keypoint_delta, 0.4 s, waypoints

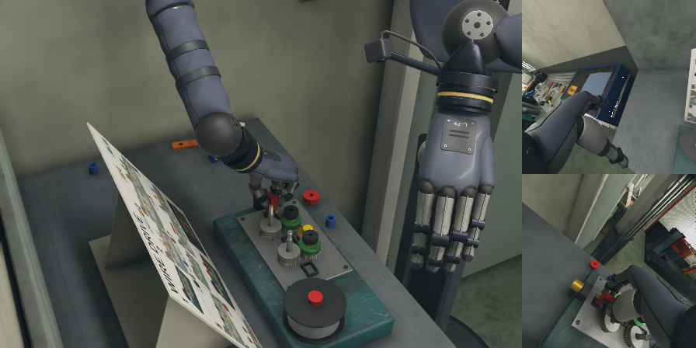R 22 762 888, 1 100 2, 88 -2 47, 9, tips 16 35 124, 24 60 125, 6 59 125, -10 42 56, -22 42 51. L 194 501 539, 0 100 0, 26 0 97, 96, tips 15 12 123, 21 -106 124, 4 -106 125, -13 -107 122, -28 -104 102. Camera 1739, 0 62 78, 100 0 0

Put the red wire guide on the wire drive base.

R500511499508499505492499496t501513496i499493498m501494497r500499501l500500500 L499500500500500501502500500
